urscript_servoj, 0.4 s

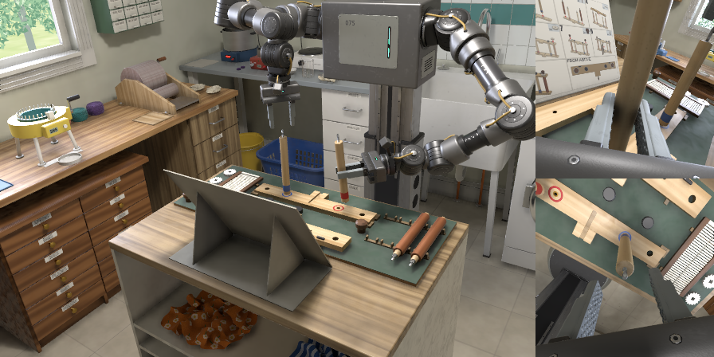R joints 106 14 -99 99 -82 14 -51, 512 -95 278, 0 0 -100, 72 -69 0, 52. L joints 54 48 -109 111 35 -5 -125, 515 108 157, 62 -78 -10, -78 -62 4, 23. Torso joints 880. Base. Camera 1664 754 826, -69 -56 -46, -59 80 -8
servoj([1.8515, 0.2379, -1.7350, 1.7193, -1.4306, 0.2522, -0.8976]) # right
rq_move(134) # right
servoj([0.9346, 0.8300, -1.8965, 1.9342, 0.6147, -0.0944, -2.1865]) # left
rq_move(202) # left
set_torso([0.880])
set_base([0.000, 0.000, 0.0000])

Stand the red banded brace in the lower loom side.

servoj([1.8513, 0.2382, -1.7349, 1.7204, -1.4306, 0.2519, -0.8968]) # right
servoj([0.8689, 0.7671, -1.8866, 1.8289, 0.6921, 0.0451, -2.2427]) # left
rq_move(255) # left
set_base([0.000, 0.000, -0.0002])
